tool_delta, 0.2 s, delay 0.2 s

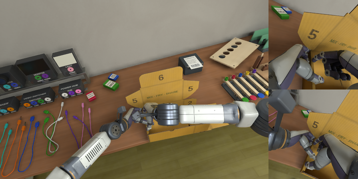R -32 637 386, -27 96 -4, -14 0 99, 46, tips 17 6 124, 15 90 126, 6 44 74, -10 40 66, -22 39 60. L -24 671 431, 89 45 11, 24 -25 -94, 64, tips 18 9 123, 16 -96 126, 6 -44 74, -10 -40 66, -21 -39 60. Base. Camera 736, -10 73 67, 99 14 0

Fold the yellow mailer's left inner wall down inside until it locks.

R496500519501499500512t498491499i500505499m500500500r500500500l500500500 L497488471491492484497t489498499i499499500m500500503r500500500l500500500 B500500500
